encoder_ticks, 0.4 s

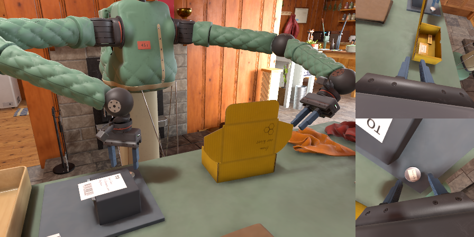R joints 93 62 -116 115 -100 68 -81, 660 -345 66, 0 0 -100, -69 -73 0, 67. L joints 81 43 -92 75 136 -68 -87, 895 193 171, -16 -75 -64, -97 24 -3, 26. Torso joints 682. Base. Camera 1364 -546 470, -82 47 -33, 50 87 -1
3107,2749,727,3362,916,2822,1123,67,2967,2537,999,2905,3598,1279,1059,26,682,0,0,2048

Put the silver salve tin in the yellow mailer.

3096,2740,727,3351,910,2814,1130,67,2967,2537,999,2905,3598,1279,1059,26,682,0,0,2048
